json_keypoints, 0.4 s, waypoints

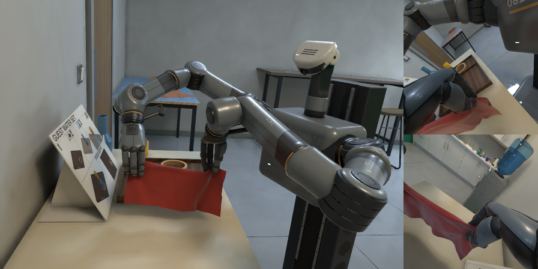R 565 -145 171, -5 2 -100, 36 93 0, 0, tips 17 40 123, 24 53 126, 6 50 125, -13 47 121. L 355 -67 185, -4 0 -100, 33 94 -1, 0, tips 15 -39 123, 24 -50 125, 6 -50 125, -13 -48 121. Base. Camera 850 667 543, -49 -82 -28, -87 49 9
{"right": {"points": [571.0, -147.5, 290.6, 561.3, -154.2, 170.8, 568.6, -135.6, 170.8], "thumb": [16.6, 39.7, 123.3], "index": [24.0, 52.7, 125.5], "middle": [5.6, 49.7, 125.2], "ring": [-12.6, 47.3, 121.2]}, "left": {"points": [359.6, -67.3, 305.1, 358.5, -57.6, 185.1, 351.9, -76.4, 185.2], "thumb": [15.4, -38.7, 123.4], "index": [23.8, -50.4, 124.9], "middle": [5.6, -49.6, 125.4], "ring": [-12.6, -47.9, 121.3]}, "base": [0.0, 0.0, 0.000]}

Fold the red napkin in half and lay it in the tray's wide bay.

{"right": {"points": [572.0, -144.7, 291.6, 567.7, -155.2, 171.7, 574.7, -136.4, 171.5], "thumb": [23.1, 77.3, 101.6], "index": [21.9, 27.0, 112.3], "middle": [5.6, 36.2, 117.5], "ring": [-13.0, 47.2, 121.2]}, "left": {"points": [359.9, -69.7, 291.8, 362.7, -59.4, 171.9, 355.6, -78.1, 171.8], "thumb": [23.1, -77.1, 101.8], "index": [21.7, -26.1, 111.8], "middle": [5.6, -35.8, 117.3], "ring": [-12.2, -48.7, 121.3]}}
